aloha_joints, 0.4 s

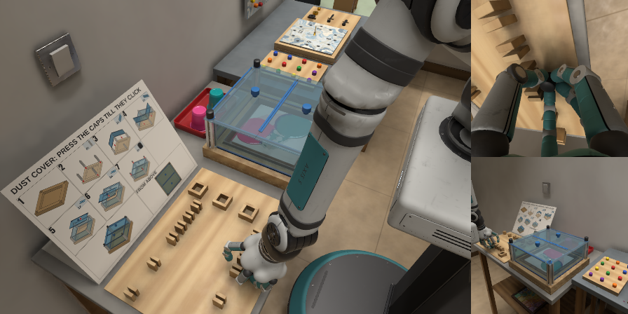R joints -52 46 124 -91 13 33, 374 308 21, 28 0 -96, -30 95 -9, 18, tips 0 -17 146, 16 -5 147, 10 14 147, -10 15 148, -54 -18 146. Torso joints 781. Base. Camera 239 626 777, 33 -59 -73, -87 -49 0
[-0.900, 0.797, 2.166, -1.586, 0.220, 0.574, 0.12, 0.000, -0.017, 0.146, 0.016, -0.005, 0.147, 0.010, 0.014, 0.147, -0.010, 0.015, 0.148, -0.054, -0.018, 0.146, 0.781, 0.000, 0.000, 0.000]

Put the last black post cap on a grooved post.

[-0.918, 0.712, 2.213, -1.401, 0.227, 0.403, 0.02, 0.000, -0.012, 0.144, 0.016, -0.005, 0.147, 0.010, 0.013, 0.147, -0.007, 0.008, 0.144, -0.054, -0.018, 0.146, 0.781, 0.000, 0.000, 0.000]
